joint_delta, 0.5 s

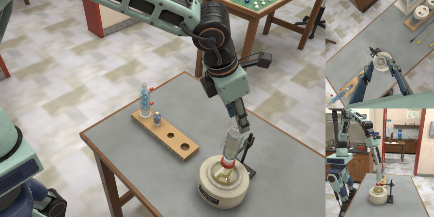R joints 44 28 -2 85 10 46 158, 498 -430 336, 33 -18 -93, -48 -88 0, 46. Torso joints 425. Camera 27 -644 837, 50 51 -70, 72 -70 0

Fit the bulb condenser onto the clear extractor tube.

R463398508612499490492500
